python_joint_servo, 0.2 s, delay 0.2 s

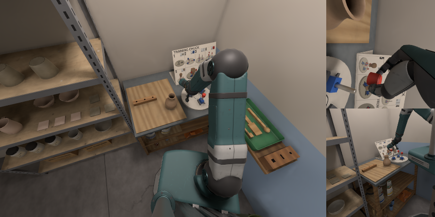R joints -12 43 112 -31 -60, 670 111 179, 59 -40 -70, 56 83 0, 14, tips 15 25 124, 15 63 126, 7 45 62. Torso joints 732. Camera 8 185 869, 52 9 -85, 17 -99 0
arm.servo_j([-0.215, 0.742, 1.957, -0.535, -1.044])
arm.gripper.move(0.014)
arm.move_thumb(0.015, 0.025, 0.124)
arm.move_index(0.015, 0.063, 0.126)
arm.move_middle(0.007, 0.045, 0.062)
torso.move(0.732)

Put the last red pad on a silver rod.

arm.servo_j([-0.143, 0.840, 1.864, -0.540, -1.050])
arm.gripper.move(0.000)
arm.move_thumb(0.016, 0.034, 0.123)
arm.move_index(0.017, 0.054, 0.124)
